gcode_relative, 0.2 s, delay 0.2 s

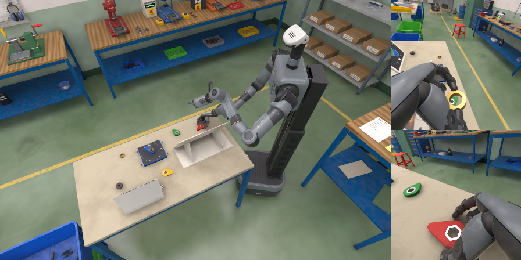R 595 18 12, 29 58 -76, 84 -54 -10, 41, tips 17 7 123, 27 85 125, 6 44 75, -13 40 67. L 625 80 332, 32 -58 -75, -80 -59 11, 19, tips 18 -22 108, 26 -70 109, 6 -45 67, -13 -42 59. Base. Camera 408 1201 1415, 13 -62 -77, -99 -16 -4

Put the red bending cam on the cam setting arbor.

T1 G91 G1 X0.0 Y0.0 Z0.0 A0.0 B0.0 C0.0 S22.3
T1 M100 (thumb) -1.0 -0.5 0.0
T2 G91 G1 X0.0 Y0.0 Z0.0 A0.0 B0.0 C0.0 S3.9
